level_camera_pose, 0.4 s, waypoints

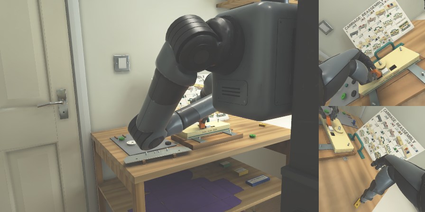R 455 232 1228, 0 100 0, -87 1 50, 96, tips 16 -9 123, 29 103 124, 6 103 125, -18 103 121. L 175 256 1044, 0 98 21, 43 19 -88, 8, tips 17 -34 123, 25 -59 125, 6 -58 125, -13 -42 57. Base. Camera 356, -1 18 98, 100 4 0
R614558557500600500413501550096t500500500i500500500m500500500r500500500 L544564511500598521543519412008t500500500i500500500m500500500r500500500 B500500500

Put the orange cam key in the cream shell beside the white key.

R614558557500600500413501550095r500501500 L544565510501598520544518412000t503480493i499511496m500509496r500501500
